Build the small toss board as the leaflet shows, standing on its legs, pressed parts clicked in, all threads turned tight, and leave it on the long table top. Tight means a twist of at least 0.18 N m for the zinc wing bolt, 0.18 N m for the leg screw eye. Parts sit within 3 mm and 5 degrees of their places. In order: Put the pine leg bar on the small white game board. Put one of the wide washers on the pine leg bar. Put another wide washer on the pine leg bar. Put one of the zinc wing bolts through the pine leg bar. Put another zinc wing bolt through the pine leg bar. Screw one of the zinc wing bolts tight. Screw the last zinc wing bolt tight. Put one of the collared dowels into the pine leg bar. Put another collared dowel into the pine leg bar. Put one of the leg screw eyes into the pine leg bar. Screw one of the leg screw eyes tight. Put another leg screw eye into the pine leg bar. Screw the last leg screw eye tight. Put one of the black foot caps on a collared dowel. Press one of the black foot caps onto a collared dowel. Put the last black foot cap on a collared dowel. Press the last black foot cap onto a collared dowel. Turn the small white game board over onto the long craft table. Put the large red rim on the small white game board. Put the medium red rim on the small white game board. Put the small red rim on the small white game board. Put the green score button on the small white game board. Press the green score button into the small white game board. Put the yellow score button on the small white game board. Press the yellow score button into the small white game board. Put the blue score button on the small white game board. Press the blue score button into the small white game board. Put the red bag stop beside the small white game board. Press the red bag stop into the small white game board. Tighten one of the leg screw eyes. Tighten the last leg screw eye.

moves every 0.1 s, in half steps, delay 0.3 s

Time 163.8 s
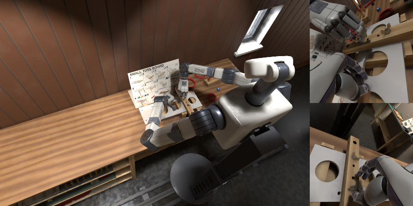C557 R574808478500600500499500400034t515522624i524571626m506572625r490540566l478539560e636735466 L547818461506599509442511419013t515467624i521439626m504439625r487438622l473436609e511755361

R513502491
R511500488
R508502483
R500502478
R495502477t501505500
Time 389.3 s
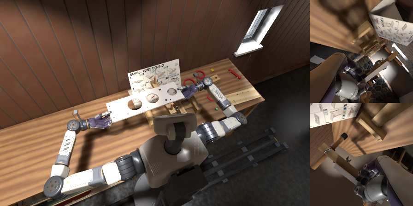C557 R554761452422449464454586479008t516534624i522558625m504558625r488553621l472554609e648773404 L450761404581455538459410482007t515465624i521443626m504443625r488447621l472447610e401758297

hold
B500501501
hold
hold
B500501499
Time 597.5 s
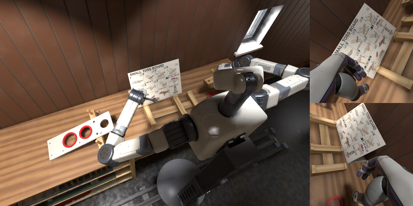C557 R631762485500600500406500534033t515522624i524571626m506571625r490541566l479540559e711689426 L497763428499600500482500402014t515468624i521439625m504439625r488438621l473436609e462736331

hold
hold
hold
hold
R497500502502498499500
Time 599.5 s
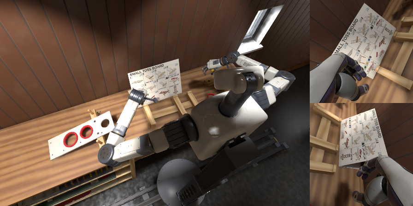C557 R616770502501599516400499509033t515522624i524571626m506571625r490541566l479540559e699710439 L497763428499600500482500402014t515468624i521439625m504439625r488438621l473436609e463736331

R539564505497510502500e483578456
R553570496494512502500e486572449
R564574489491516501500e487564444
R572574481490516499500e490556442
R573572473489516498500e493548442
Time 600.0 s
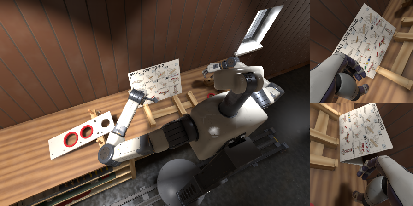C557 R621784505497599514401495514033t515522624i524571626m506571625r490541566l479540559e693731433 L497763428499600500482500402014t515468624i521439625m504439625r488438621l473436609e462736331

R573568469489516498500e494540444
R567560468491514497500e496532450
R560550467491512497500e497524456
R551540471493510497500e498518465
R536528478494508499500e500510474
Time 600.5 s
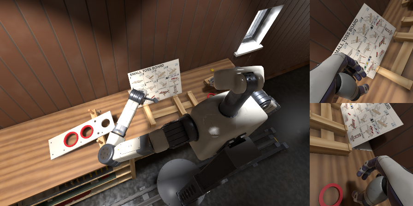C557 R639802499498600505404497528033t515522624i524571626m506571625r490541566l479540559e691745418 L497763428499600500482500402014t515468624i521439625m504439625r488438621l473436609e463736331

R520516487496504498500e500506486
R507506496
hold
R500500500
hold
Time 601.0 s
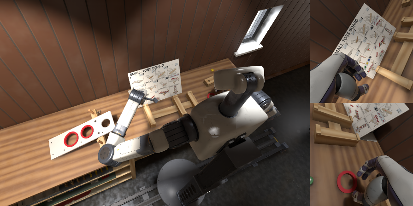C557 R649810492500600500406500534033t515522624i524571626m506571625r490541566l479540559e690749409 L497763428499600500482500402014t515468624i521439625m504439625r488438621l473436609e462736331

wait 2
R500524500i500499500m500501500
R499548498t500505499i499497499m500499500r500500499
R499562498t500501500i500499500m500501500r500499500
R499556498m500499500
R500534500
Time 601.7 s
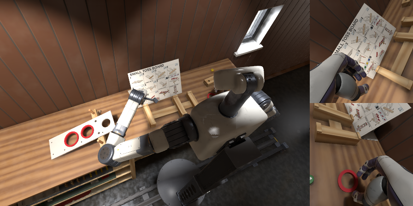C557 R649813492500600500406500534033t515522624i524571625m506571625r490541566l479540559e690750409 L497763428499600500482500402014t515468624i521439625m504439625r488438621l473436609e462736331

R499514498
hold
hold
hold
hold
hold
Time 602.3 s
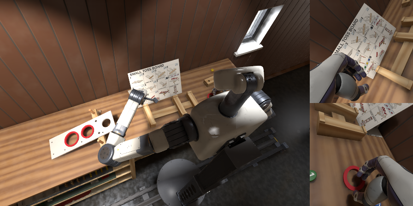C557 R649823492500600500406500534031t515524624i524570625m506570625r490540566l479540559e686753410 L497763428499600500482500402014t515468624i521439625m504439625r488438621l473436609e462736331

hold
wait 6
R501510502
R501520502
R498532501
R498538501
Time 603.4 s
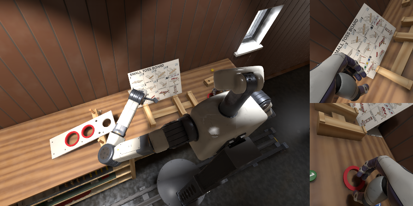C557 R649823492500600500406500534031t515524624i524570625m506570625r490540566l479540559e686753410 L497763428499600500482500402014t515468624i521439625m504439625r488438621l473436609e462736331

R500538500500502500500
R500532500
R502524499
R500516500r500501500
hold
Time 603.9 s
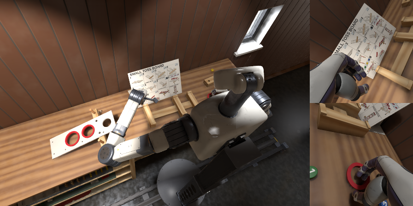C557 R649830493500600500406500535031t515524624i524570625m506570625r490540566l479540559e682755411 L497763428499600500482500402014t515468624i521439625m504439625r488438621l473436609e462736331

hold
hold
Rt500505500i500495500m500496500
hold
Ri500494500m500496500
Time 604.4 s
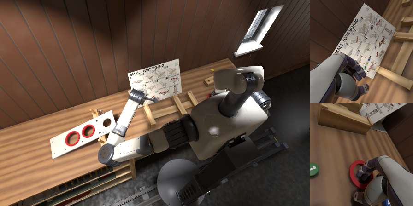C557 R649834493500600500406500535031t515524624i524570625m506570625r490540566l479540559e680756412 L497763428499600500482500402014t515468624i521439625m504439625r488438621l473436609e462736331

Rt500504500i500494500m500496500
Rt500504500i500494500m500496500
Rt500504500i500494500m500496500
Rt500504500i500494500m500496500
Rt500504500i500494500m500496501
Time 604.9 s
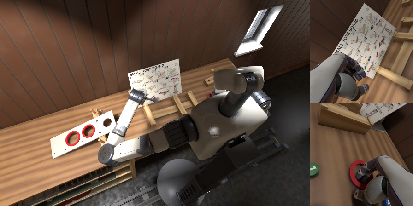C557 R649834493500600500406500535019t515530624i524562626m506565625r490540566l479540559e680756412 L497763428499600500482500402014t515468624i521439625m504439625r488438621l473436609e462736331

Rt500504500i500493499m500496500
Rt500499500i499499499m500495500
Rt501504499i499497499m500498499
Rt502512496i498495498m500497498r500500498l500500498
Rt502519494i498491497m499495497r500500497
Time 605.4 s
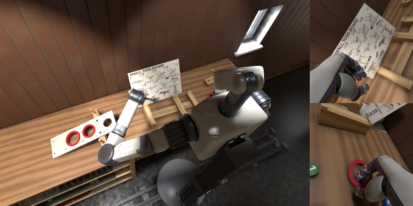C557 R649834493500600500406500535009t515533625i525555626m506559626r490540566l479540559e680756412 L497763428499600500482500402014t515468624i521439625m504439625r488438621l473436609e462736331

Rt502519494i498490497m499493497l501500497
Ri498490496r500500497
Rt502517494r500500497l501501498
Rl500500498
Rr500500497l500500498
hold
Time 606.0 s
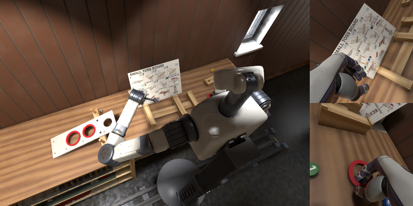C557 R649834493500600500406500535007t515535624i524555626m506558625r490540563l479540557e680756412 L497763428499600500482500402014t515468624i521439625m504439625r488438621l473436609e462736331

Rr500501497l500501498
hold
hold
Rr500501498l500501498
hold
hold
Rr499501499
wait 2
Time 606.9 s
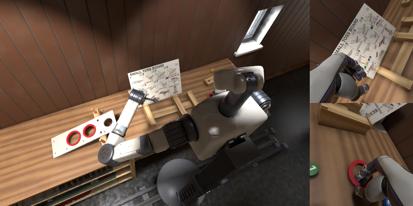C557 R649834493500600500406500535007t514534624i524555626m506558625r490542556l478542551e680756412 L497763428499600500482500402014t515468624i521439625m504439625r488438621l473436609e462736331

hold
hold
hold
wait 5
R500494500
R499484498
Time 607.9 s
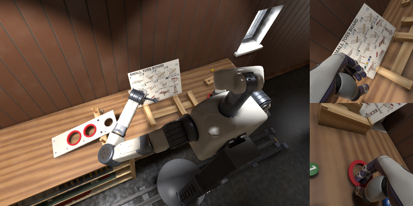C557 R649834493500600500406500535007t514534624i524555626m506558625r490542556l478542551e680756412 L497763428499600500482500402014t515468624i521439625m504439625r488438621l473436609e462736331

R493470497
R482458495500498500500
R455446489501496497500
R429440483501496494500
R410436476503496493500
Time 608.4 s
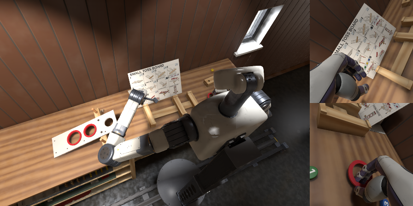C557 R648829492500600500406500535007t514535624i524555626m506558625r490542556l478542551e682756411 L497763428499600500482500402014t515468624i521439625m504439625r488438621l473436609e462736331

R401434474503496493500
R397432475503494493500
R400434475502494492500e477510515
R400434475502496492500e468514521
R399434474503496493500e460516526
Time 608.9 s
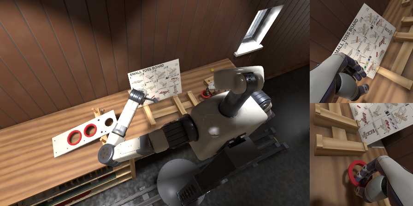C557 R628813487506600502405505531007t514535624i524555626m506558625r490542556l478542551e685754409 L497763428499600500482500402014t515468624i521439625m504439625r488438621l473436609e462736331

R399432474503494493500e453518534
R399432474501494494500
R399432474501494494500
R400434475503496493500
R399434474502496492500
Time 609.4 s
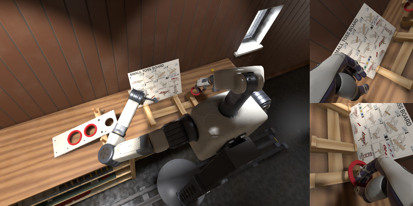C557 R602796481513599505404511527007t514535624i524555626m506558625r490542556l478542551e676758415 L497763428499600500482500402014t515468624i521439625m504439625r488438621l473436609e463736331

R399434474502494492500
R397432475503494493500
R400434475503494493500e391494546
R401434474502494492500
R404436475503496493500
